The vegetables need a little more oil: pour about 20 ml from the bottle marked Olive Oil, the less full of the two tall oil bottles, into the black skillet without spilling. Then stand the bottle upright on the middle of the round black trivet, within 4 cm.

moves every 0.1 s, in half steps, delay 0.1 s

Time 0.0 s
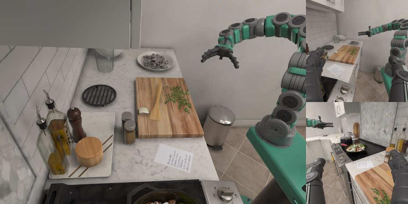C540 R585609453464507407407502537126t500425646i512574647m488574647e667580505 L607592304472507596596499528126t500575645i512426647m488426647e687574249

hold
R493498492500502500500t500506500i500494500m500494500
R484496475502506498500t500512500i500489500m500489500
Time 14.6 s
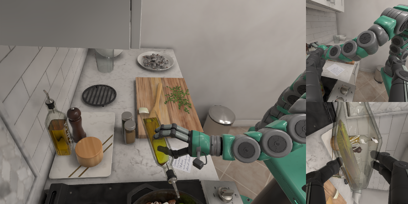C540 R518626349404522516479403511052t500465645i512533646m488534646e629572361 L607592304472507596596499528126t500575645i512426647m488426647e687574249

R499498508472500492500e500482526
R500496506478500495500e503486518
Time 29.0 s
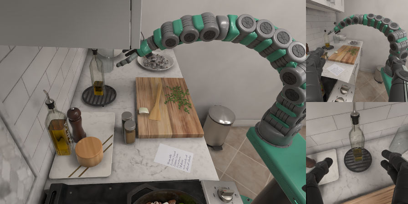C540 R476617458419558512515500599100t500441645i512557647m488558647e596572454 L607592304472507596596499528126t500575645i512426647m488426647e687574249

R500502502
hold
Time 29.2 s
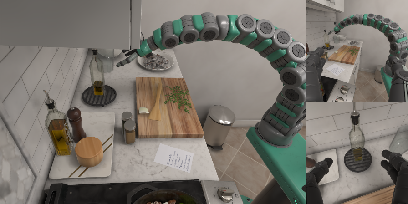C540 R476617458419558512515500599100t500441645i512557647m488558647e596572454 L607592304472507596596499528126t500575645i512426647m488426647e687574249

R500500502
hold
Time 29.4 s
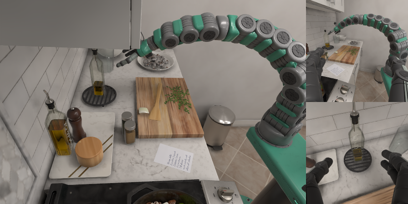C540 R476617458419558512515500599100t500441645i512557647m488558647e596572454 L607592304472507596596499528126t500575645i512426647m488426647e687574249

hold
hold
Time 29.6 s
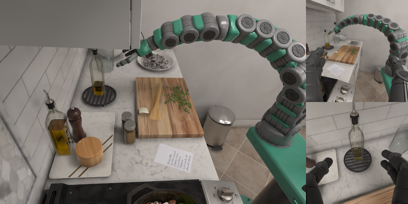C540 R476617458419558512515500599100t500441645i512557647m488558647e596572454 L607592304472507596596499528126t500575645i512426647m488426647e687574249

hold
hold
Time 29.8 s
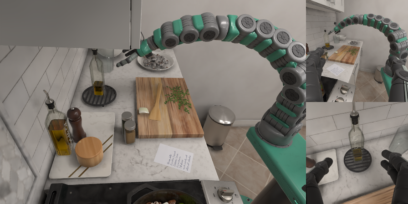C540 R476617458419558512515500599100t500441645i512557647m488558647e596572454 L607592304472507596596499528126t500575645i512426647m488426647e687574249

hold
hold
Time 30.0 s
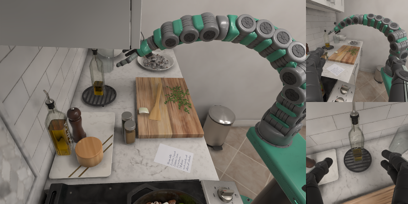C540 R476617458419558512515500599100t500441645i512557647m488558647e596572454 L607592304472507596596499528126t500575645i512426647m488426647e687574249

hold
hold
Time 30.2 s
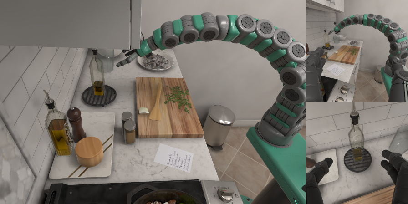C540 R476617458419558512515500599100t500441645i512557647m488558647e596572454 L607592304472507596596499528126t500575645i512426647m488426647e687574249

hold
hold
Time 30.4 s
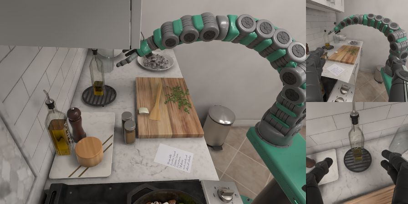C540 R476617458419558512515500599100t500441645i512557647m488558647e596572454 L607592304472507596596499528126t500575645i512426647m488426647e687574249

hold
hold
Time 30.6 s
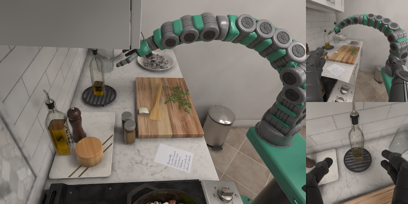C540 R476617458419558512515500599100t500441645i512557647m488558647e596572454 L607592304472507596596499528126t500575645i512426647m488426647e687574249

hold
hold
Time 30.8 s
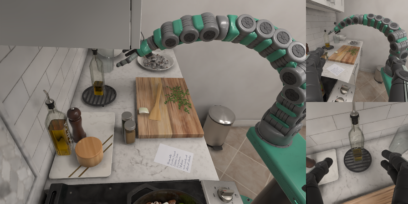C540 R476617458419558512515500599100t500441645i512557647m488558647e596572454 L607592304472507596596499528126t500575645i512426647m488426647e687574249

done
